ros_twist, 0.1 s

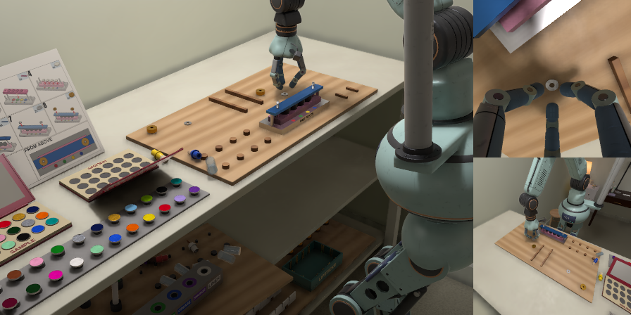R 467 -120 50, 0 0 -100, 90 45 0, 24, tips 0 -20 146, 18 10 146, -17 10 146. Base. Camera -527 1275 779, 56 -66 -50, -77 -64 -1

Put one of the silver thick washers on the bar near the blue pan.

twist: {linear: {x: 0.001, y: 0.006, z: -0.075}, angular: {x: 0.00, y: 0.00, z: 0.00}}
gripper: {position: 0.025}
thumb: {thumb_x: 0.000, thumb_y: 0.000, thumb_z: 0.000}
index: {index_x: 0.000, index_y: 0.000, index_z: 0.000}
middle: {middle_x: 0.000, middle_y: 0.000, middle_z: 0.000}
cmd_vel: {linear: {x: 0.000, y: 0.000}, angular: {z: 0.00}}
